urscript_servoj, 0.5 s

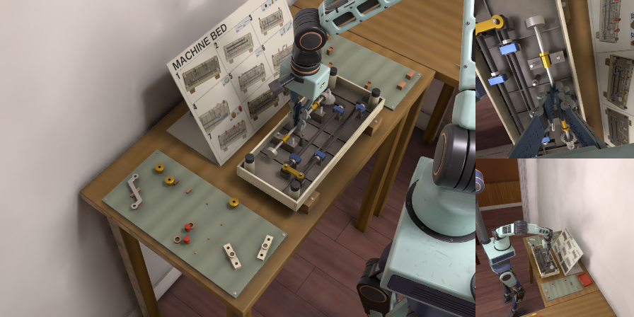R joints 81 53 64 121 -66 53 127, 385 -207 80, 0 -1 -100, 97 -24 0, 5. Torso joints 442. Base. Camera 160 663 1093, 25 -56 -79, -92 -40 -1
servoj([1.4090, 0.9284, 1.1182, 2.1113, -1.1437, 0.9176, 2.2221])
rq_move(245)
set_torso([0.442])
set_base([0.000, 0.000, 0.0000])

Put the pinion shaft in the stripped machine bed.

servoj([1.3968, 0.9381, 1.0975, 2.1109, -1.1604, 0.9030, 2.2324])
rq_move(255)
